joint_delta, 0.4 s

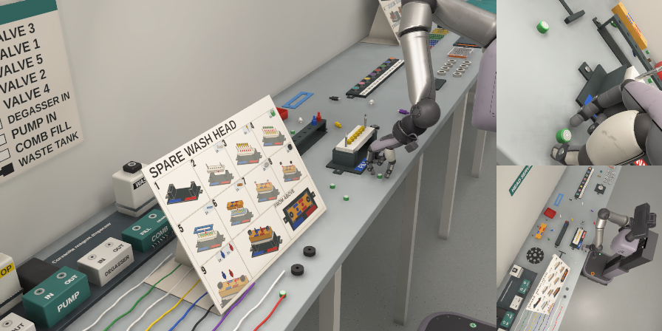R joints 123 -15 54 125 65 65 -34, 317 113 14, 0 0 -100, 100 1 0, 13, tips 13 21 105, 13 57 105, 5 37 63, -8 34 55. Torso joints 769. Base. Camera -110 1369 711, 49 -74 -45, -85 -53 -5

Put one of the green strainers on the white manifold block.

R491501498498493505501489t500507500i500492501m500500499r500500500 B500500500
